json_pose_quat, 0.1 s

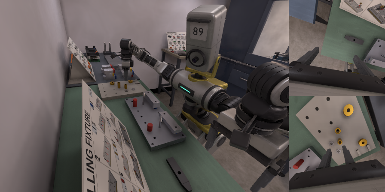R 315 -331 85, 0 1 -100, -43 -90 -1, 35. L 336 391 154, 0 0 -100, 0 -100 0, 110. Base. Camera 632 474 449, -43 -75 -50, -88 47 6
{"right": {"position": [0.315, -0.331, 0.085], "rotation": [0.004, -0.976, 0.219, 0.001], "gripper": 0.035}, "left": {"position": [0.336, 0.391, 0.154], "rotation": [0.000, 1.000, 0.000, 0.001], "gripper": 0.110}, "base": [0.000, 0.000, 0.000]}

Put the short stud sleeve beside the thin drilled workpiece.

{"right": {"position": [0.313, -0.345, 0.068], "rotation": [0.000, -0.976, 0.220, 0.001]}}
